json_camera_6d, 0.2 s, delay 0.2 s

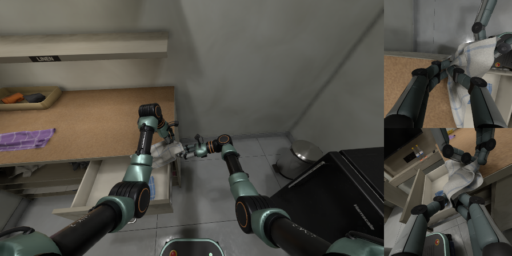R -62 134 744, -94 25 23, 11 -42 90, 0, tips 0 -4 146, 12 6 148, -12 4 147. L -112 60 778, 24 53 81, 11 82 -57, 0, tips 0 7 146, 12 -4 147, -12 -6 148. Base. Head 0 48. Camera 1465, 0 -67 -74
{"right": {"position": [-0.062, 0.134, 0.744], "rotation": [-0.320, -0.872, -0.371, 0.110, -0.423, 0.899], "gripper": 0.000, "thumb": [0.000, -0.004, 0.146], "index": [0.012, 0.006, 0.148], "middle": [-0.012, 0.004, 0.147]}, "left": {"position": [-0.112, 0.060, 0.778], "rotation": [0.964, -0.229, -0.139, 0.112, 0.817, -0.566], "gripper": 0.000, "thumb": [0.000, 0.007, 0.146], "index": [0.012, -0.004, 0.147], "middle": [-0.012, -0.006, 0.148]}, "base": [0.000, 0.000, 0.000], "head": [-0.001, 0.837]}

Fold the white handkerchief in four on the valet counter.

{"right": {"position": [-0.047, 0.120, 0.725], "rotation": [-0.334, -0.807, -0.488, 0.123, -0.550, 0.826], "gripper": 0.000, "thumb": [0.000, 0.023, 0.129], "index": [0.012, -0.018, 0.135], "middle": [-0.012, -0.018, 0.136]}, "left": {"position": [-0.108, 0.054, 0.759], "rotation": [0.933, -0.296, -0.206, 0.149, 0.836, -0.528], "gripper": 0.000, "thumb": [0.000, -0.007, 0.140], "index": [0.012, 0.007, 0.142], "middle": [-0.012, 0.007, 0.143]}, "base": [0.000, 0.000, 0.000], "head": [-0.001, 0.838]}
